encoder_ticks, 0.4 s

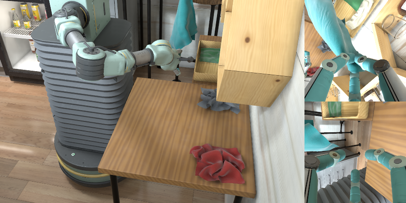R joints 94 58 -102 111 -68 46 -39, 481 -131 159, 12 77 -63, -44 -53 -72, 40, tips 0 -28 147, 24 14 147, -24 14 147. L joints 119 29 -72 111 -140 134 97, 483 107 421, 58 0 -82, 34 91 24, 0, tips 0 5 148, 5 -4 148, -8 -6 149. Torso joints 261. Base. Camera 621 -1276 846, -16 77 -62, 98 21 0
3117,2711,885,3310,1278,2569,1602,40,0,-28,147,24,14,147,-24,14,147,3397,2374,1229,3314,451,3576,3150,0,0,5,148,5,-4,148,-8,-6,149,261,0,0,2048

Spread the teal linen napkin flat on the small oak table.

3117,2710,884,3310,1277,2569,1603,41,0,-28,147,24,14,147,-24,14,147,3397,2375,1230,3315,451,3576,3150,13,0,-11,139,-14,8,134,14,8,134,261,0,-114,2048
